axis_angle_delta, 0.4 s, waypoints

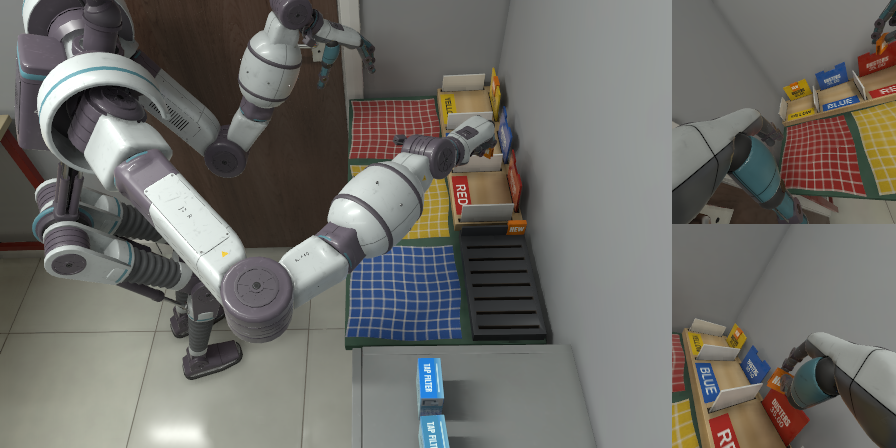R 813 -423 176, 42 12 -90, 87 24 44, 0, tips 28 74 141, 32 99 157, 7 50 80. L 654 -28 202, 0 0 -100, -100 0 0, 119, tips 21 14 152, 30 -130 154, 6 -130 154. Base. Camera 192 -1179 1125, 20 59 -78, 91 -41 -8

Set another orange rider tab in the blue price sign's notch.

right position: 2.1 2.9 0.2; rotation: 0.01 -0.05 -1.00 12.3; thumb: 0.1 0.3 -0.3; index: 0.0 -0.4 0.0; middle: 0.0 0.0 0.1
left position: 0.0 0.0 0.0
